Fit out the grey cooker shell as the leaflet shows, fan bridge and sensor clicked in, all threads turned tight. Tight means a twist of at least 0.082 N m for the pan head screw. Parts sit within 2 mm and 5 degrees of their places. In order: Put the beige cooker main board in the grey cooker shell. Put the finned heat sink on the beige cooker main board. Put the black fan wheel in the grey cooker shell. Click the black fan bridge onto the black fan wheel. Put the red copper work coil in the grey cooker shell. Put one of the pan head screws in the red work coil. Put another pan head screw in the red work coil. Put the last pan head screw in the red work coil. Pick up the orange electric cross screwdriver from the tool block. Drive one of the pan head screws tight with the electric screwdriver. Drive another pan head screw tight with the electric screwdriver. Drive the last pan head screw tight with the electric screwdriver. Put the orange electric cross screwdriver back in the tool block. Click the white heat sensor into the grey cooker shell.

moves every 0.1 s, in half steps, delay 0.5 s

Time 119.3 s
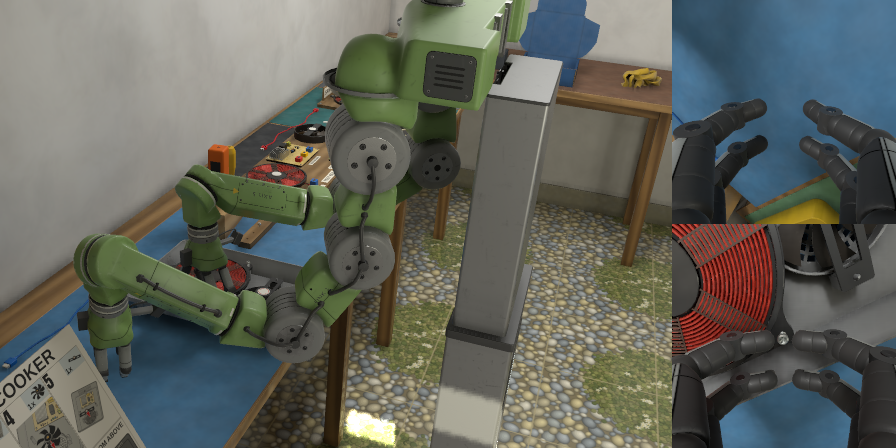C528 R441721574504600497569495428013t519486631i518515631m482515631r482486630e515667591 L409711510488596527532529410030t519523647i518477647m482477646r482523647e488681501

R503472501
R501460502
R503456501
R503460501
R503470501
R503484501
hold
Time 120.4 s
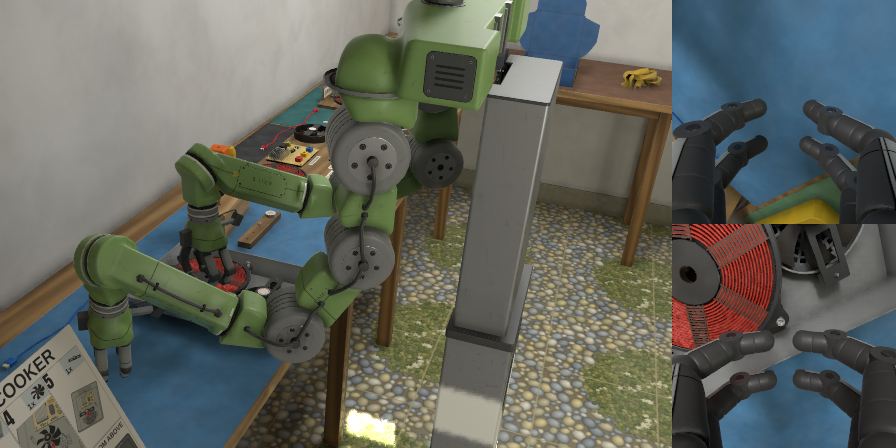C528 R442710574504600497569495428013t519486630i518515631m482515631r482486630e514663590 L409711510488596527532529410030t519523647i518477647m482477646r482523647e488681501

R516502600503530501500e521498527 Le498502501
R518502615503536501500
R518502624503538501500
R519502626503538501500
R519502626502538499500
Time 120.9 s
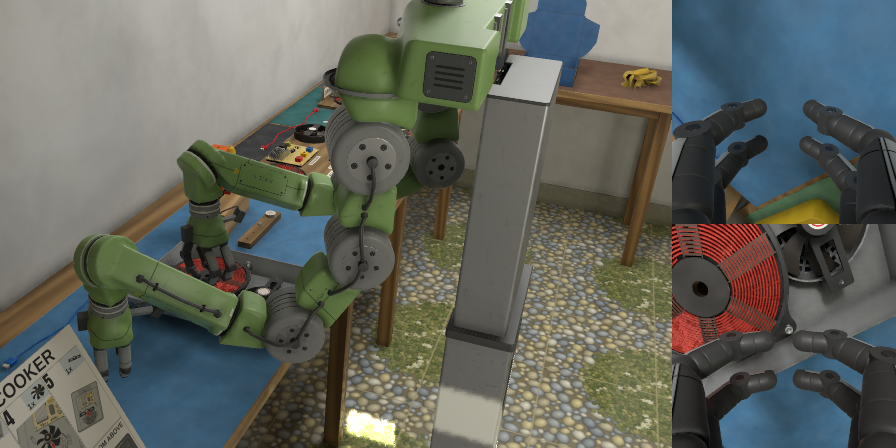C528 R442710582503600497564495423013t519486630i518515631m482515631r482486630e516663594 L409711510488596527532529410030t519523647i518477647m482477646r482523647e488681501

R519502626502538499500
R519502626504538500500
R520504628504540500500
R519502626503540501500
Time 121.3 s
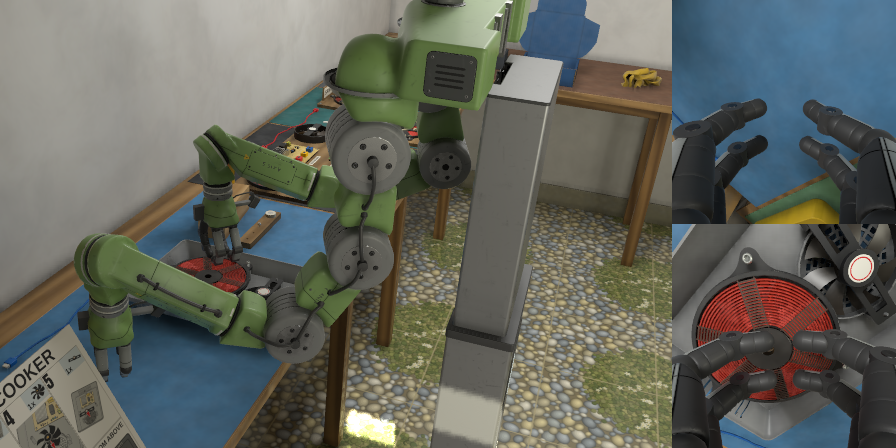C528 R446710607502600497541497409013t519486630i518515631m482515631r482486630e520664600 L410711511488596527532529410030t519523647i518477647m482477646r482523647e488681501

R519502626503538501500
R519502626504538500500
R518502624504538500500
R517504618504536500500
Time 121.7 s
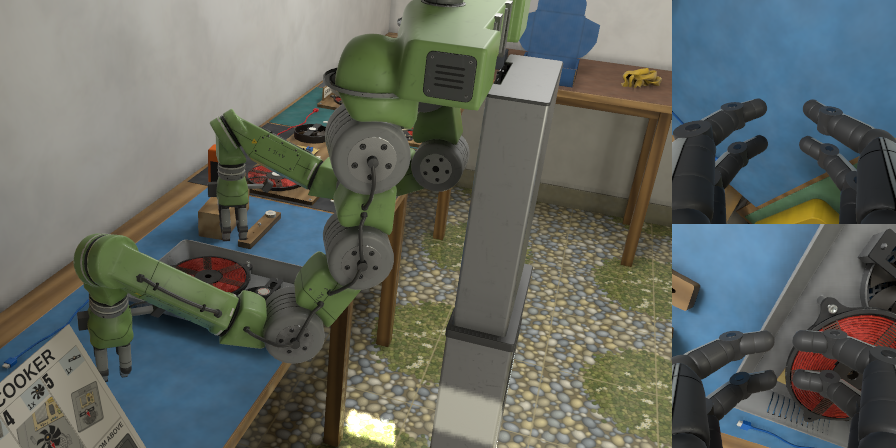C528 R450711634501600498513497401013t519486630i518515631m482515631r482486630e518664608 L409711511488596527532529410030t519523647i518477647m482477646r482523647e488681501

R513518593504528500500
R509534563503520501500
R504542529503510501500
R501538506
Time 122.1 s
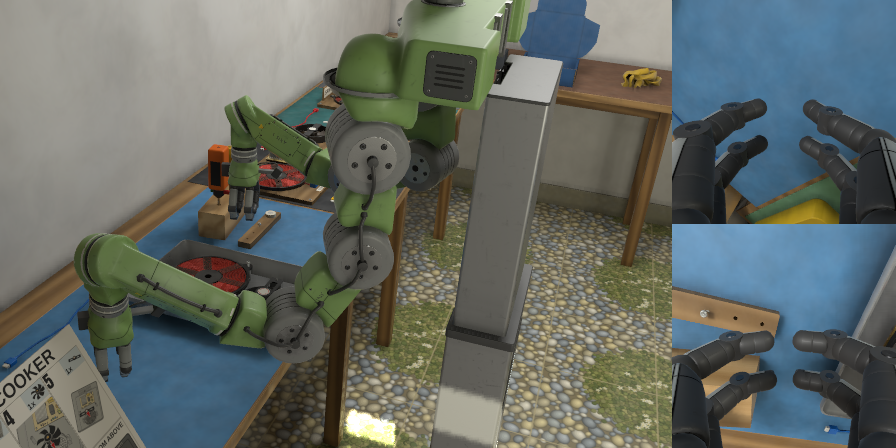C528 R453712661501600498484498401013t519486630i518515631m482515631r482486630e514663620 L409711511488596527532529410030t519523647i518477647m482477646r482523647e488681501

R501524497
R501506497501500502500
hold
hold
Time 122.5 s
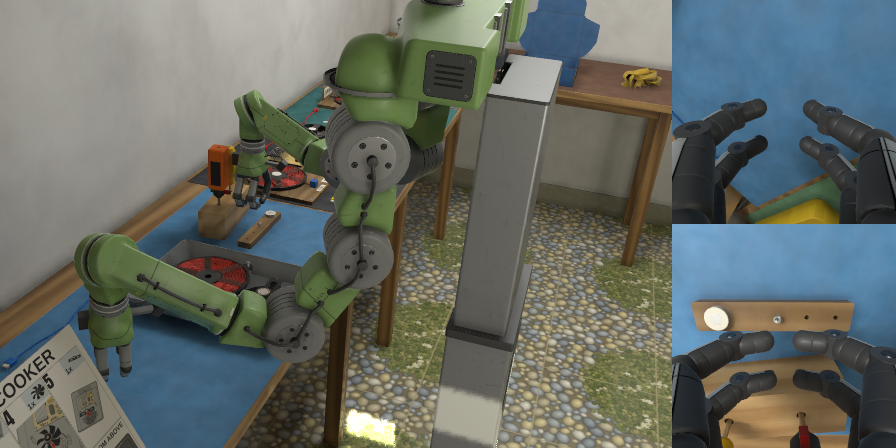C528 R456717679501600499466499406013t519486630i518515631m482515631r482486630e512663627 L409711511488596527532529410030t519523647i518477647m482477646r482523647e488681501

R501516497
R500532496
R500534496
R499526498
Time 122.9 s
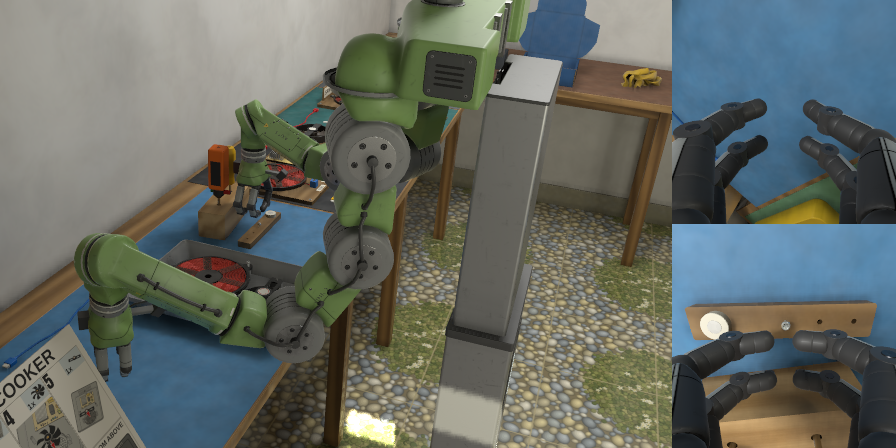C528 R456722679500600500465500406013t519486630i518515631m482515631r482486630e512664627 L410711511488596527532529410030t519523647i518477647m482477646r482523647e488681501

R502514499
hold
hold
hold
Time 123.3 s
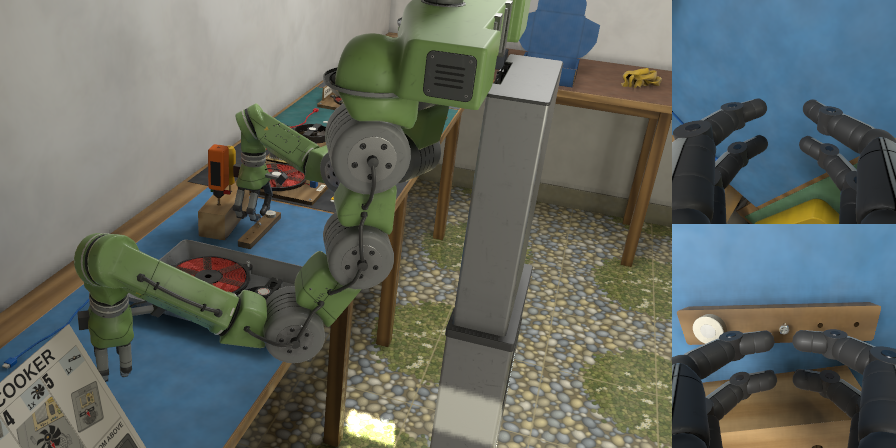C528 R455726679500600500466500406013t519486630i518515631m482515631r482486630e512666627 L410711511488596527532529410030t519523647i518477647m482477646r482523647e488681501

Rt500505500i500495500m500495500r500505500
hold
Ri500495500m500495500r500505500
Rt500503500i500495500m500495500r500505500
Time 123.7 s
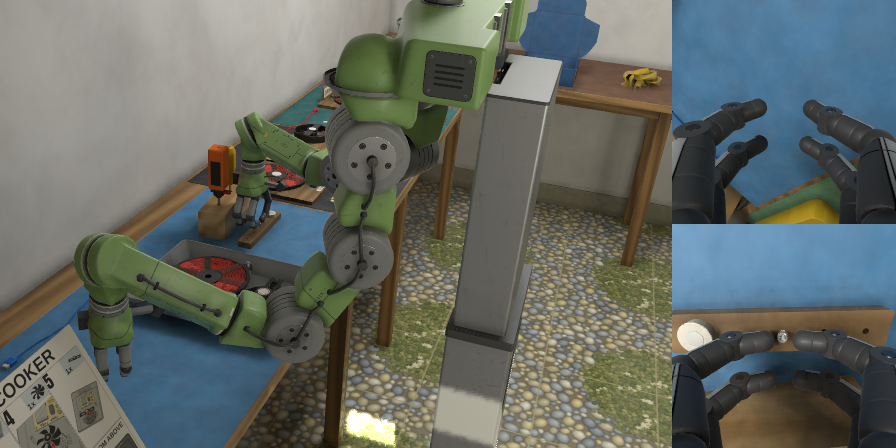C528 R455729679500600500466500406013t519486630i518515631m482515631r482486630e512666627 L409711511488596527532529410030t519523647i518477647m482477646r482523647e488681501

Rt500503500i500495500m500495500r500505500
Rt500499500i500500499m500495500r500505500
R504500498t500501499i500497498m500498499r500501499
Rt500503497i500494496m500496496r500504496
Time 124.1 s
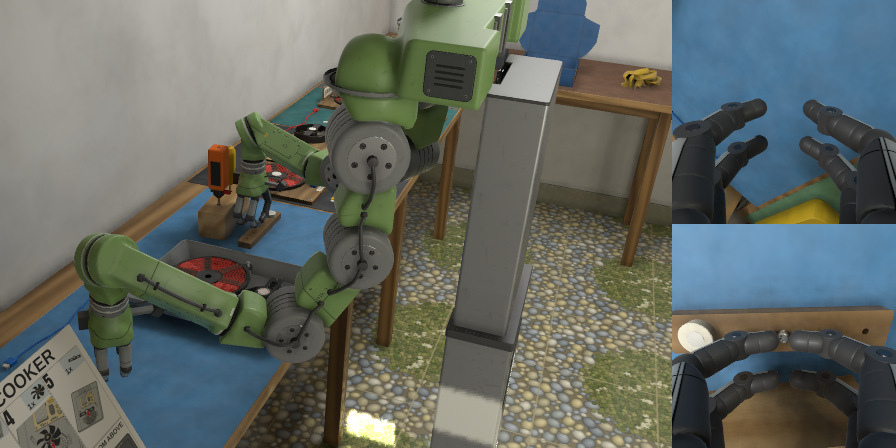C528 R455729679500600500466500406004t519490630i518510631m482510631r482490631e512666627 L409711511488596527532529410030t519523647i518477647m482477646r482523647e488681501

Ri500495497
Rt500504498i500494497m500495497r500505497
Rm500496498
hold
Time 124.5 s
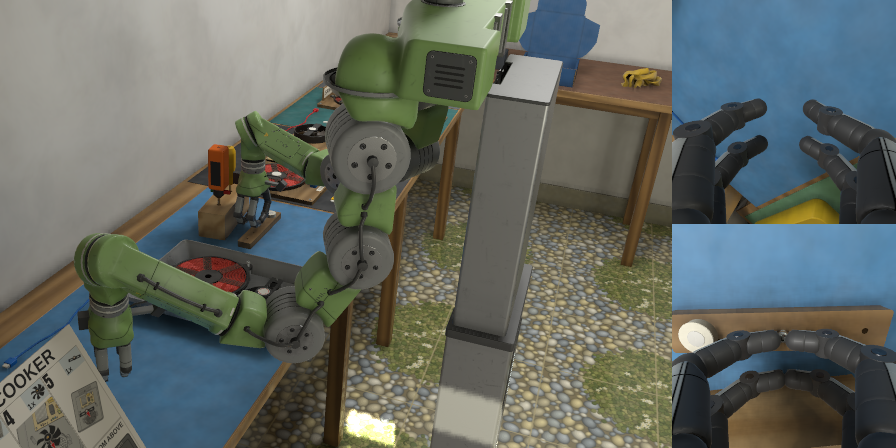C528 R455729679500600500466500406003t519490631i518509631m482507631r482494631e512667627 L410711511488596527532529410030t519523647i518477647m482477646r482523647e488681501

R502492499
R502482499
R502466499
R502450499
R500444500
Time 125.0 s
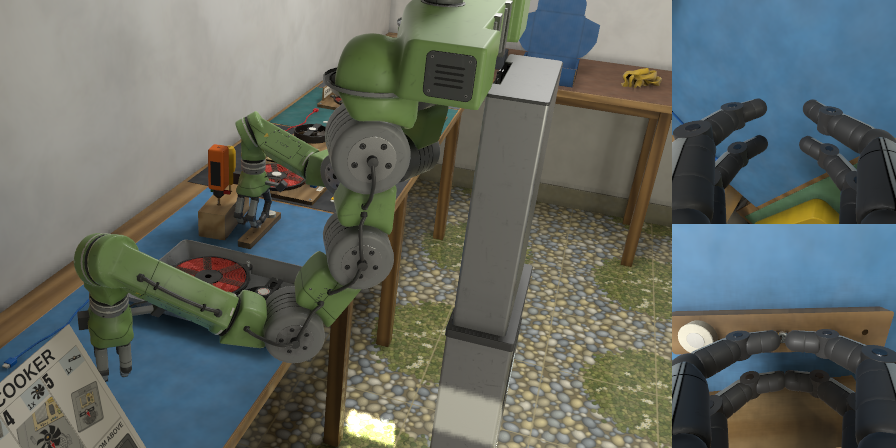C528 R456729679500600500466500406003t519490631i518509631m482506630r482494629e512667627 L409711511488596527532529410030t519523647i518477647m482477646r482523647e488681501

R502452499
R502466499500500500500
hold
hold
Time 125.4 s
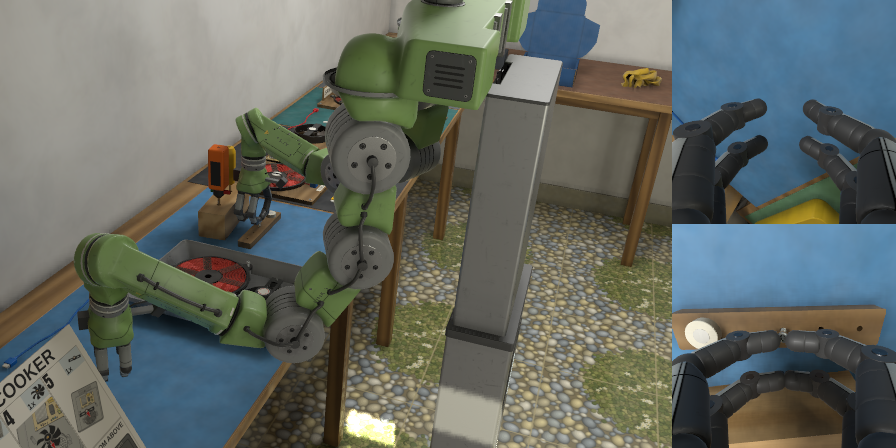C528 R456724679500600500466500406003t519490631i518509631m482506630r482494629e512665626 L409711511488596527532529410030t519523647i518477647m482477646r482523647e488681501

hold
R502488483500496500500
R505480461502492499500
R508486430501486497500e521500458 Le498502501
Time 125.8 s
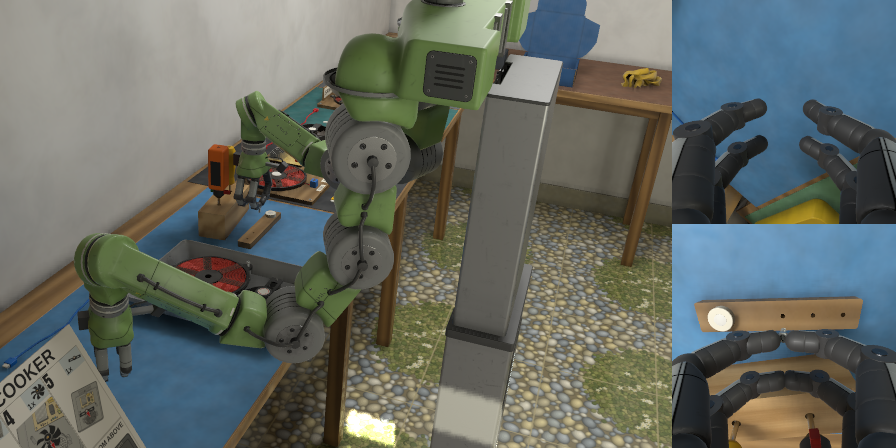C528 R456715679500600500465500406003t519490631i518509631m482506630r482494629e512663627 L410711511488596527532529410030t519523647i518477647m482477646r482523647e488681501

R507494406501480497500
R487498394500474496500
R463500391498472496500
R441502397498472496500
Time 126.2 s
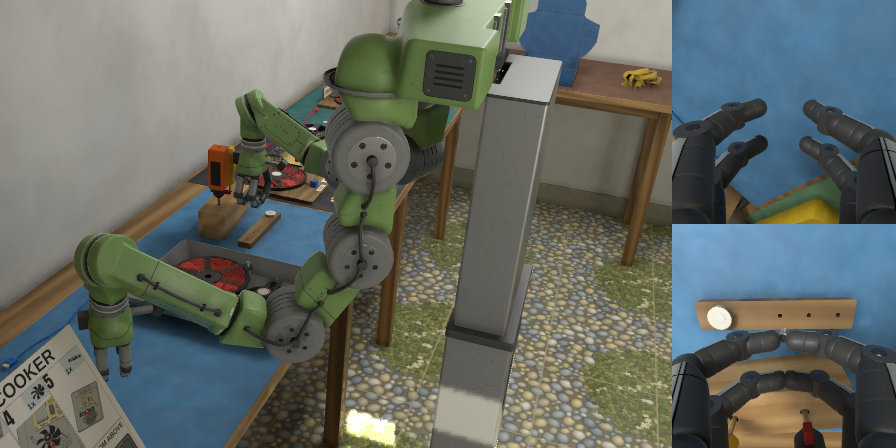C528 R456713675500600501468501405003t519490631i518509631m482506630r482494629e513663624 L409711511488596526532529410030t519523647i518477647m482477646r482523647e488681501

R430500401498474496500
R431498399501474497500
R434498397501474497500
R432498398499472498500
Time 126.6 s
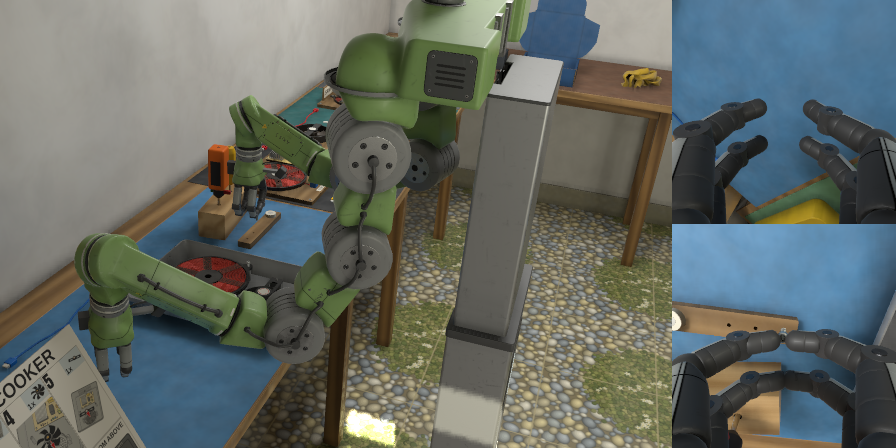C528 R453713653502600501485502401003t519490631i518509631m482506630r482494629e516664614 L410711510488596527532529410030t519523647i518477647m482477646r482523647e488681501

R429496404499472498500
R417494419500474500500
R407494436500476500500
R414496448500478500500
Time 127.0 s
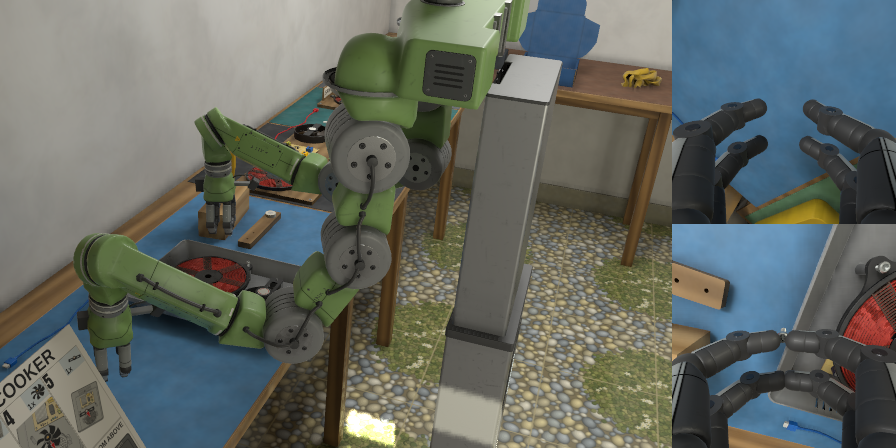C528 R438713632505600503505503400003t519490631i518509631m482506630r482494629e508662608 L409711511488596526532529410030t519523647i518477647m482477646r482523647e488681501

R432502461500482500500
R462516479501490502500
R488526495
R501520502
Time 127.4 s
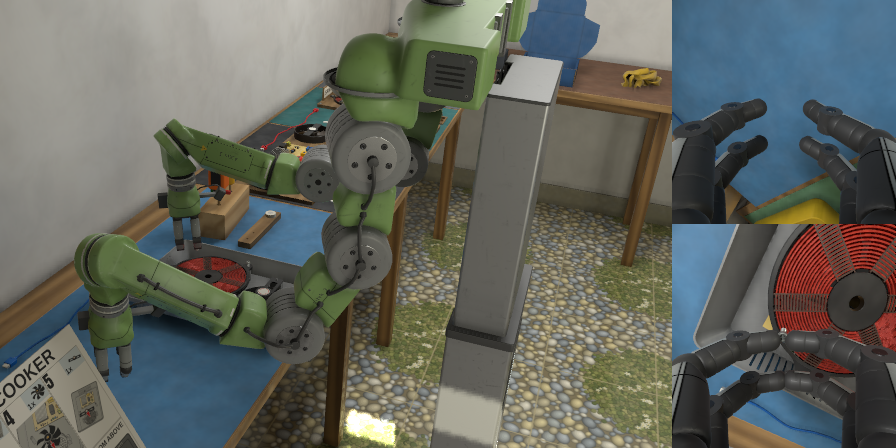C528 R420712614507600505525503403003t519490631i518509631m482506630r482494629e492656602 L410711510488596527532529410030t519523647i518477647m482477646r482523647e488681501

R503504505499500503500
hold
hold
R503508501
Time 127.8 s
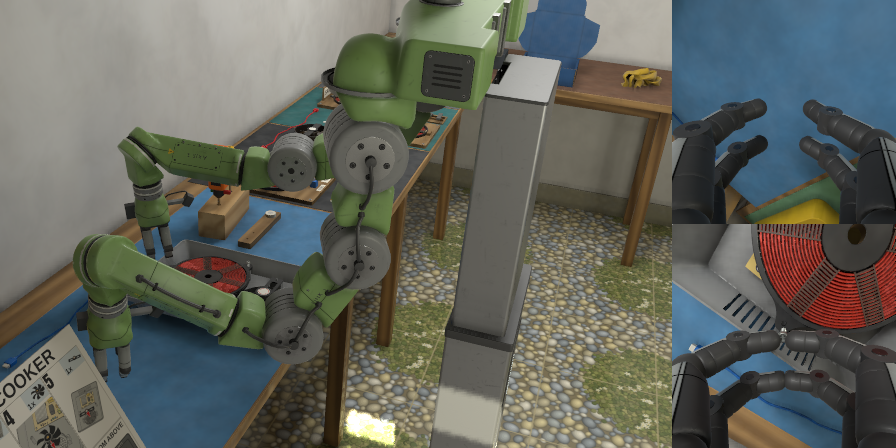C528 R410716608507600506533503406003t519490631i518509631m482506630r482494629e483652600 L409711510488596527532529410030t519523647i518477647m482477646r482523647e488681501

R504516503498500501500
hold
R504500503
hold
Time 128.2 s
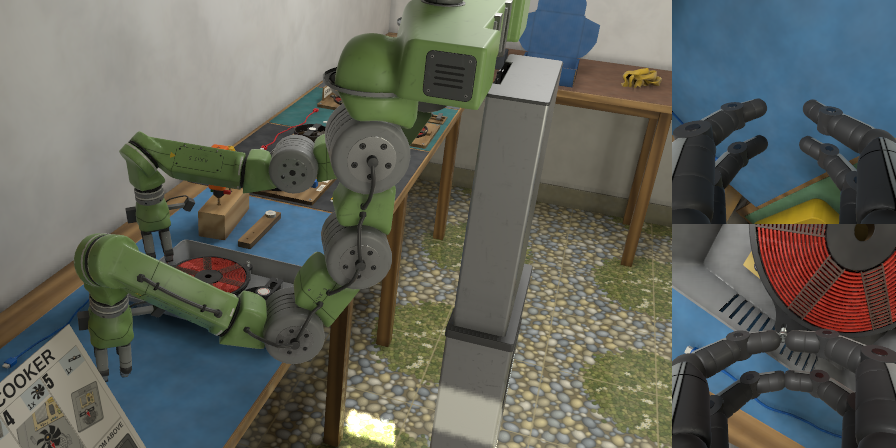C528 R410716608506600506533503406003t519490631i518509631m482506630r482494629e484653600 L409711510488596527532529410030t519523647i518477647m482477646r482523647e488681501

hold
R502504499
R502508499
R503510501
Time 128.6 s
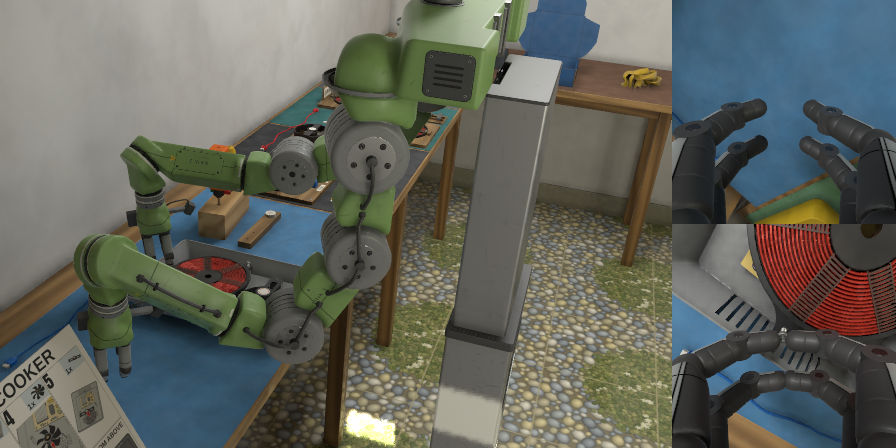C528 R410719609506600505533503406003t519490631i518509631m482506630r482494629e484654600 L409711510488596527532529410030t519523647i518477647m482477646r482523647e488681501

R504510500
R504508500
R503502501
hold
hold
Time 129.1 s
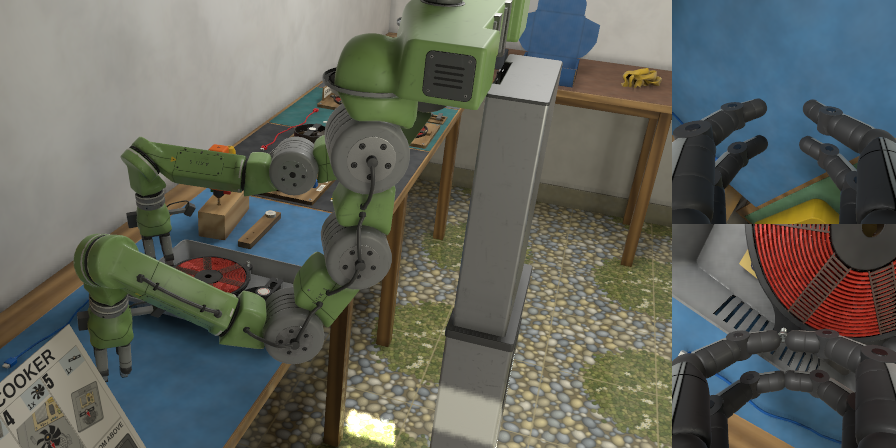C528 R410720609506600505533503406003t519490631i518509631m482506630r482494629e484654600 L409711510488596527532529410030t519523647i518477647m482477646r482523647e488681501

Rt500502498i500497499m500498499r500502499
Rt500501500i500499500m500499500r500501500
Rt500499500i500501500m500501500r500499500
Rt500498500i500502500m500502500r500498500
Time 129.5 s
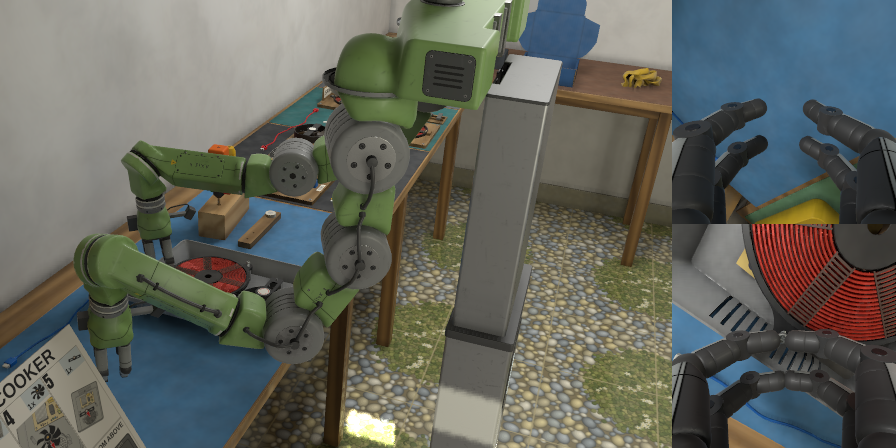C528 R410722608506600505533503406003t519490631i518509631m482506630r482494629e484654600 L409711510488596527532529410030t519523647i518477647m482477646r482523647e488681501

Rt500497500i500503500m500503500r500497500
Rt500495500i500505500m500506500r500494500
Rt500497500r500494501
hold
Rm500502501
hold
Rm500501500r500499500
Rm500501500
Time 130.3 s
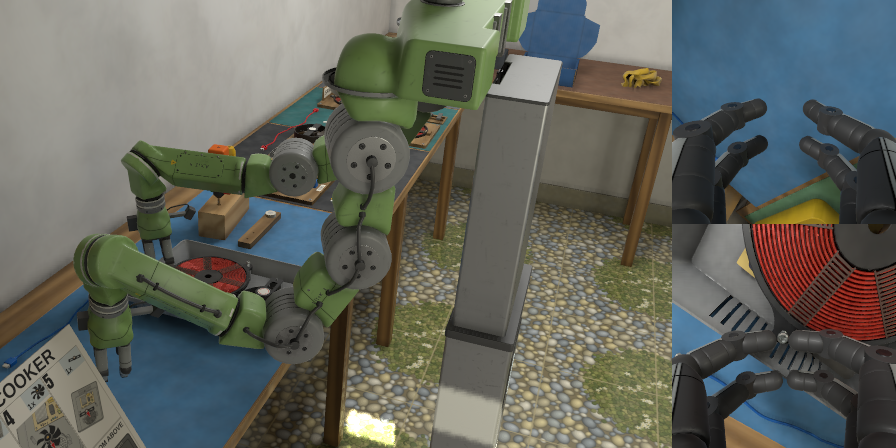C528 R410722609506600505533503406012t519485631i518513631m482512630r482489630e484654600 L409711510488596527532529410030t519523647i518477647m482477646r482523647e488681501

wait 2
R503490501
R503476501
R503464501
R504456500
R504456500
R503464501
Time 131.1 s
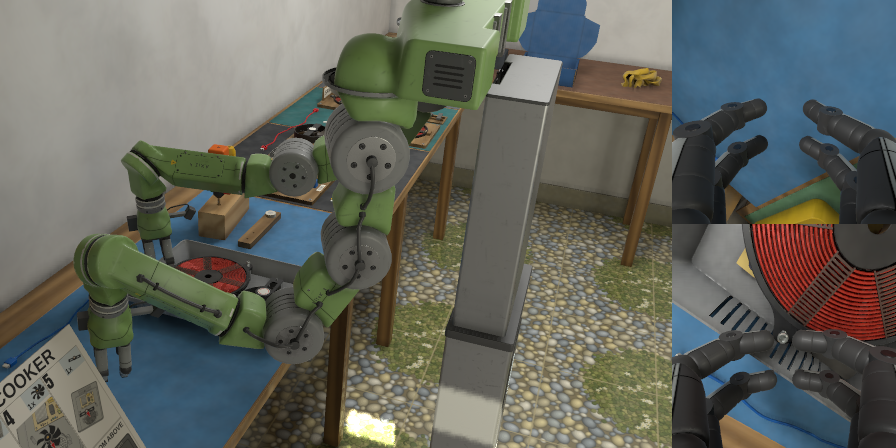C528 R410721608506600505533503406013t519485631i518514631m482514631r482486631e484654600 L409711510488596527532529410030t519523647i518477647m482477646r482523647e488681501

R501476502
R503488501
R503496501
hold
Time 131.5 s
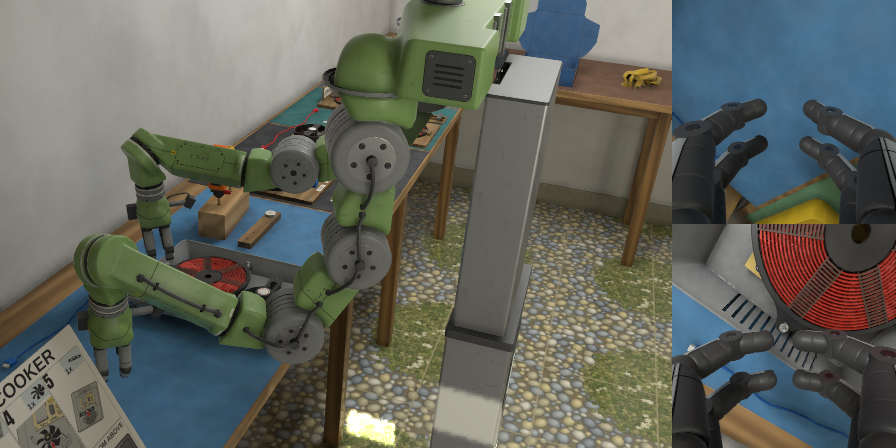C528 R411713608506600505533503406013t519485631i518514631m482514631r482486631e484652600 L409711510488596527532529410030t519523647i518477647m482477646r482523647e488681501

hold
Rt499498502i500502502m500502502r500498502
Rt499486511i500514511m500515511r500485511
Rt500466517i500536518m500536518r500464518
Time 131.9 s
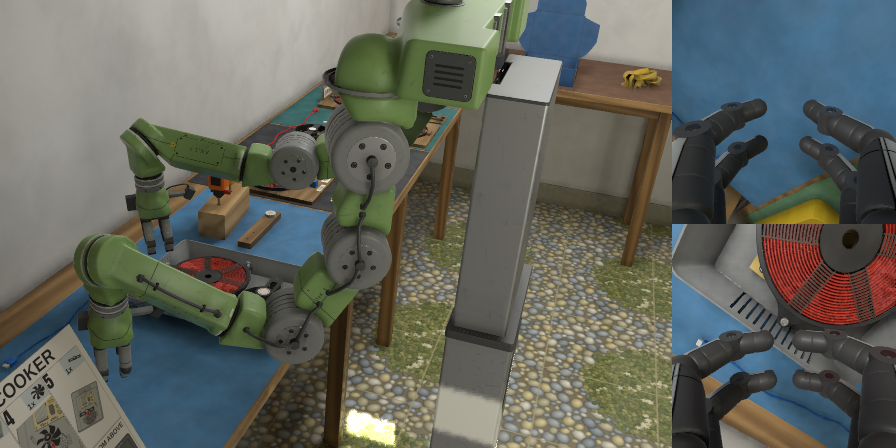C528 R410710608506600505533503406013t519485631i518514631m482514631r482486631e484651600 L409711510488596527532529410030t519523647i518477647m482477646r482523647e488681501

Rt500449513i500549514m500549514r500451514
Rt500458505i500545505m500545505r500455505
Rt500472498i500529498m500529498r500471498
hold
Rt500495499r500495499
hold
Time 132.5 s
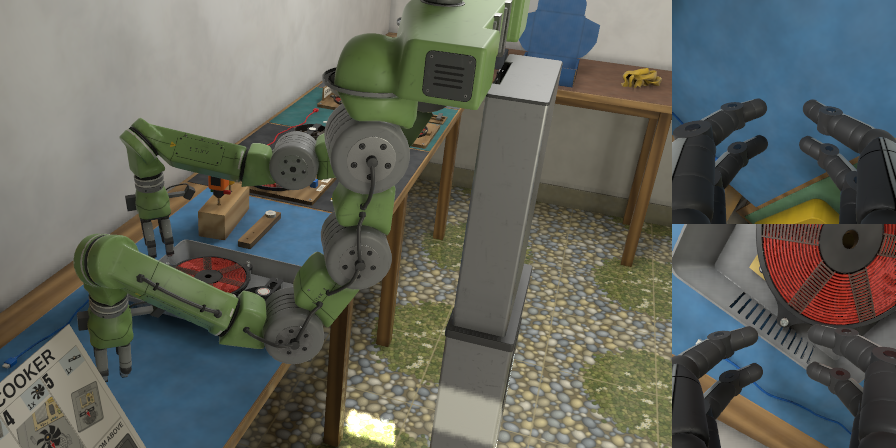C528 R410710608506600505533503406075t518454648i518545648m482545648r482455648e484651600 L409711510488596527532529410030t519523647i518477647m482477646r482523647e488681501

R503496501 L503496501
R503484501e496478500 L503484501e497484499
R503468501e496462500 L503466501e496466500
R503452501e496450500 L503452501e498450501
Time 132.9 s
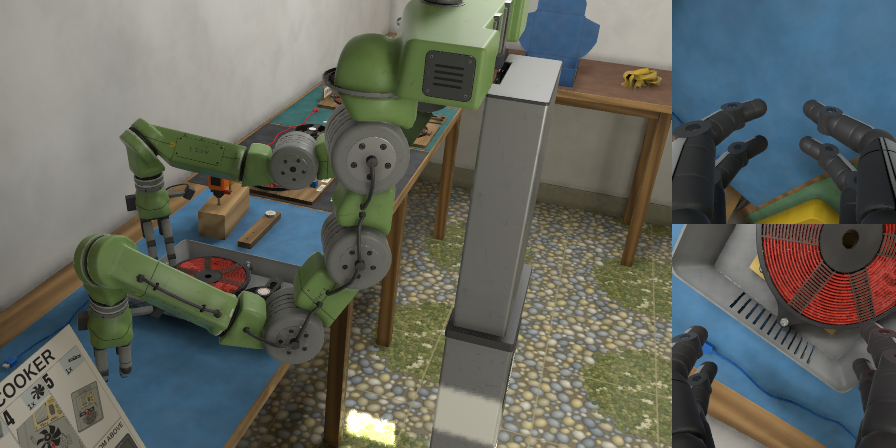C528 R410710608506600505533503406126t518426646i518574647m482574646r482426646e484651600 L409711510488596527532529410030t519523647i518477647m482477646r482523647e488681501

R505446502e497446499 L503448501e498446501
R505446502e496446500 L503446501e496448500
R503454501e496452500 L503452501e496454500
R503466501e496462500 L503464501e498462501
R503482501 L503482501
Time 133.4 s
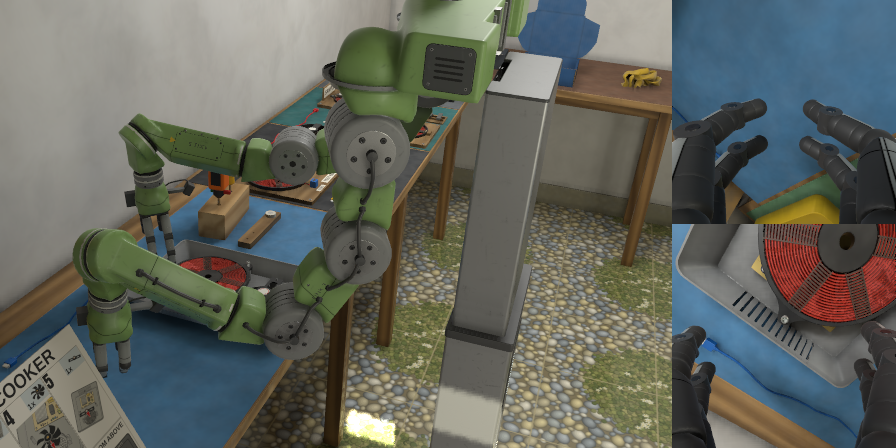C528 R410705608506600505533503406126t518426646i518574647m482574646r482426646e484644600 L409706510488596527532529410030t519523647i518477647m482477646r482523647e488675501

hold
hold
hold
hold
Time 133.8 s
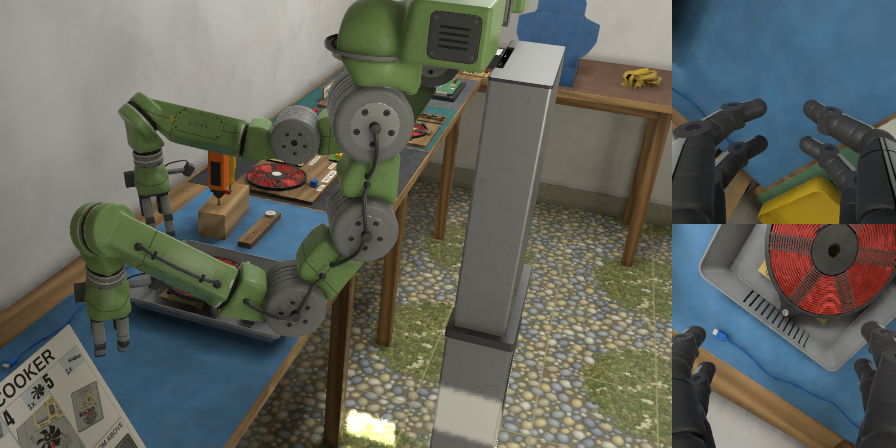C528 R410694609506600505533503406126t518426646i518574647m482574646r482426646e484634600 L409696510488596527532529410030t519523647i518477647m482477646r482523647e488665501

R503472501t500503500i500498500m500498500r500502500
R503444501t500508500i500492500m500492500r500508500
R505416504500504500500t500513500i500488500m500487500r500512500
R508404511500510500500t500511500i500488500m500488500r500512500
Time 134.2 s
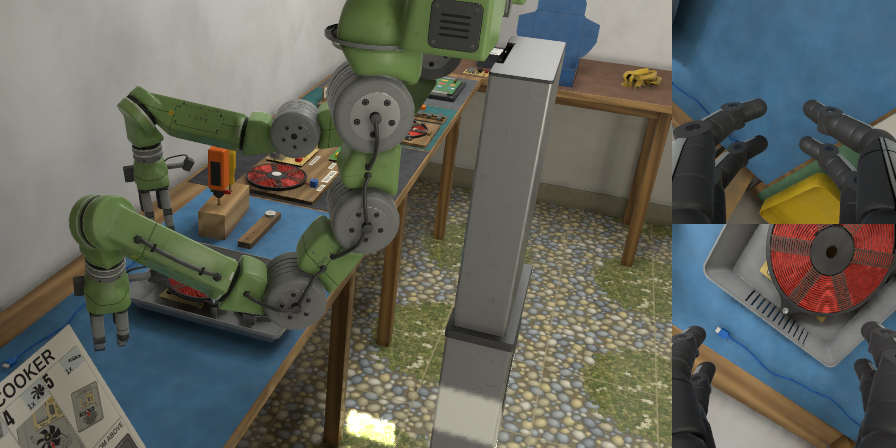C528 R410693609506600505533503406126t518426646i518574647m482574646r482426646e484634600 L409695510488596527532529410030t519523647i518477647m482477646r482523647e488665501

R514420531500530504500t500509500i500489500m500488500r500511500
R522450554500550509500t500506500i500489500m500488500r500511500
R524476567499562512500t500504500i500489500m500488500r500511500
R525490568499564512500t500505500i500489500m500488500r500511500
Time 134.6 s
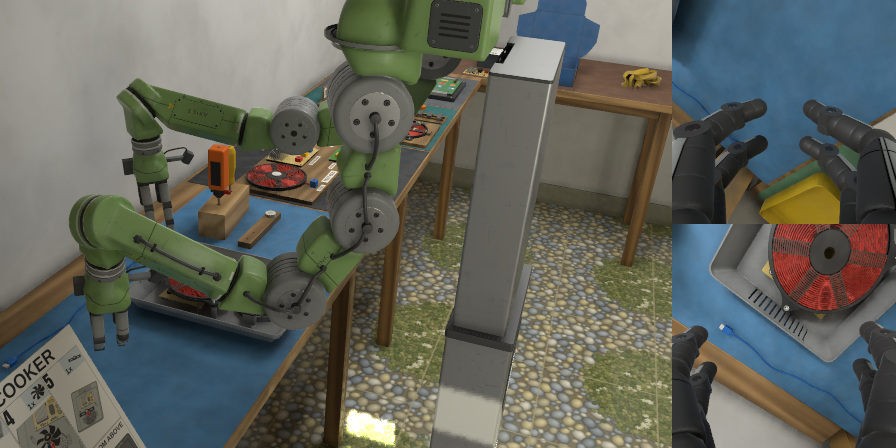C528 R410685609506600505533503406121t518431647i518569647m482569647r482431647e484630600 L409695510488596527532529410030t519523647i518477647m482477646r482523647e488665501

R526496566502562512500t500506500i500488500m500488500r500511500
R526496566502562512500t500508500i500489500m500495500r500511500
R525496564504562512500t500509500i500495500m500495500r500505500
R524496562506562511500t500509500i500496500m500497500r500505500 L502498499
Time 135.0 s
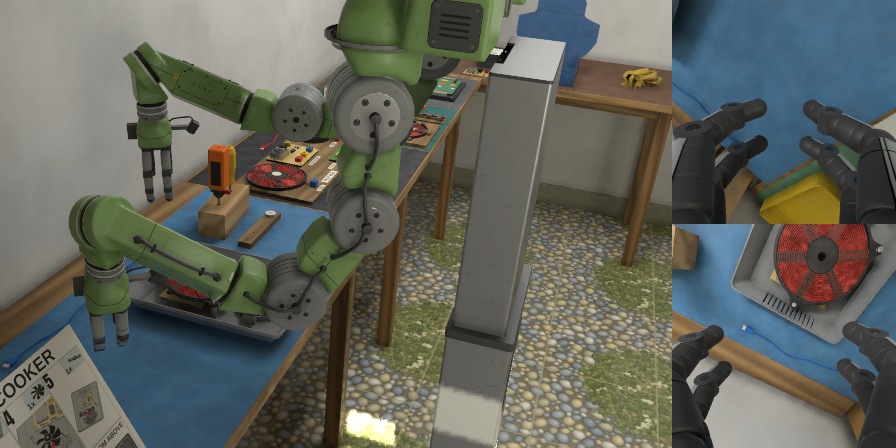C528 R413671617502600504506504400095t518443647i518554647m482553647r482445647e487628605 L409695510488596527532529410030t519523647i518477647m482477646r482523647e488665501

R524498562507562510500t500509500
R525496564509562509500t500499500i500493499m500494499r500507499
R524496562509562509500t500501500i500499500m500499500r500501500
R524496562509562509500t500502500i500498500m500498500r500502500
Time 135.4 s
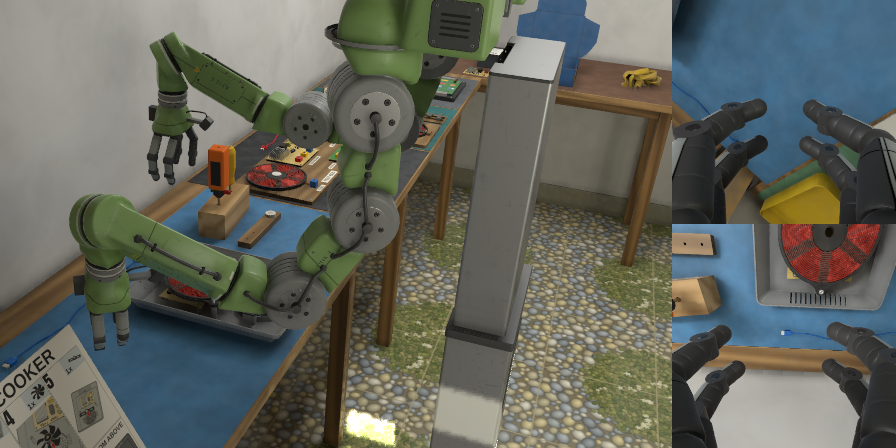C528 R418670631494600505460503408075t518450647i518541647m482542647r482458647e493634610 L409694511488596527532529410030t519523647i518477647m482477646r482523647e488665501

R522498563512562505500t500508500i500495500m500494500r500505500
R522496563514562504500t500503500i500502500m500501500r500498500
R522496563514562504500
R521496561513562502500r500496500
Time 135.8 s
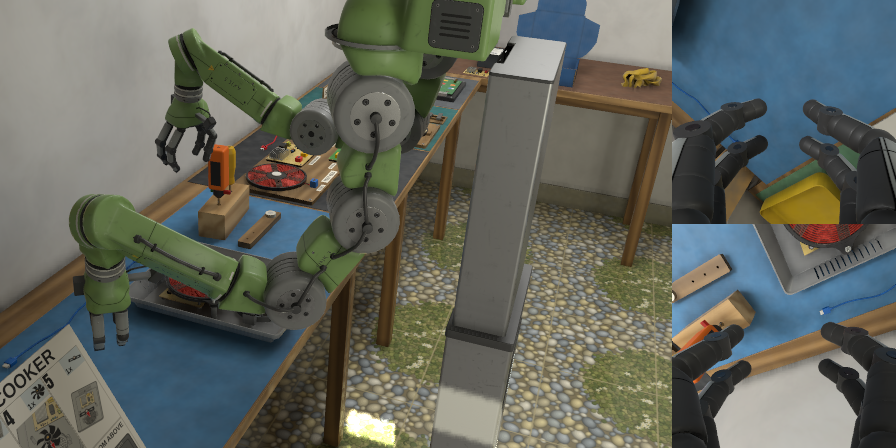C528 R422670645492599514423503437064t518457647i518537646m482538646r482463646e495638613 L409694510488596527532529410030t519523647i518477647m482477646r482523647e488665501

R520496555513556502500
R519498549511548503500
R513508534507534501500
R508514520504520500500
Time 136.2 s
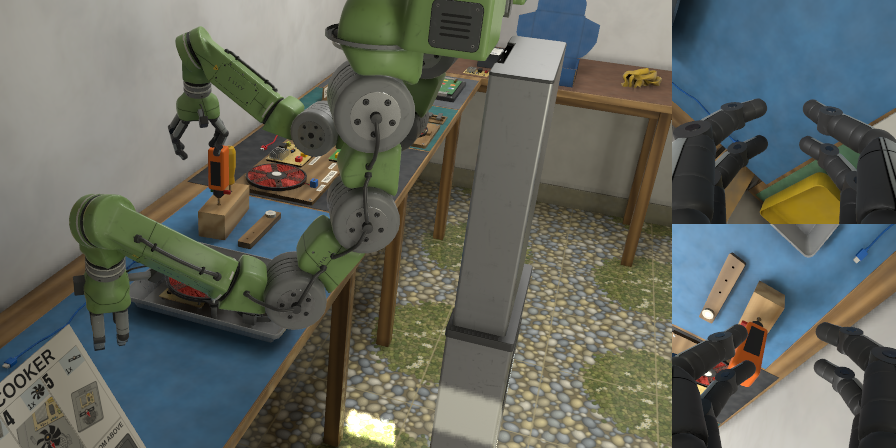C528 R427669659497597526402502479058t518462647i518536647m482536646r482464647e495639617 L409694511488596527532529410030t519523647i518477647m482477646r482523647e488665501

R506510508503510501500
hold
hold
hold
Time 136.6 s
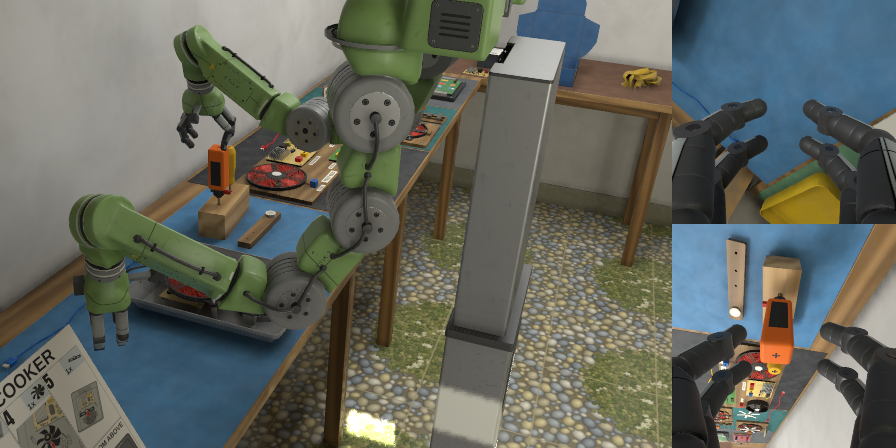C528 R431669670507594532402501518062t518461647i518539647m482539646r482461647e492638621 L409694511488596527532529410030t519523647i518477647m482477646r482523647e488665501

R506520506500498500500
R508544511
R511558517500498500500
R510562519501496502500
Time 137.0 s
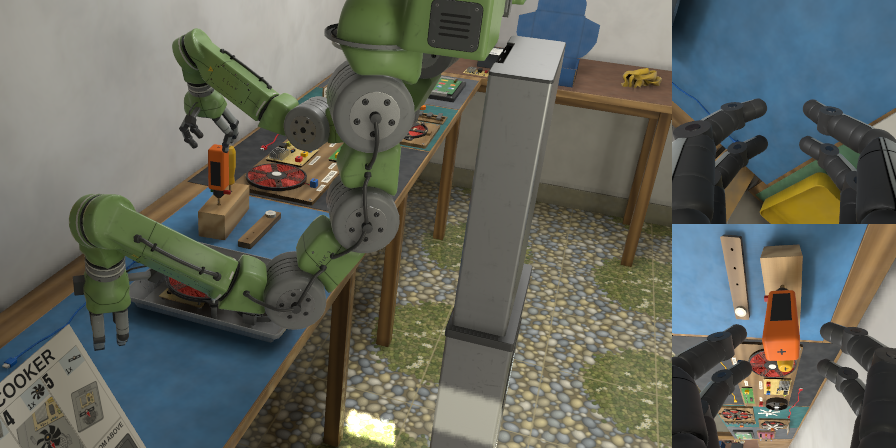C528 R431671672509594533403500525062t518461647i518539647m482539646r482461647e492639621 L409694511488596527532529410030t519523647i518477647m482477646r482523647e488665501

R508560520
R507552517
R507538512
R505526509
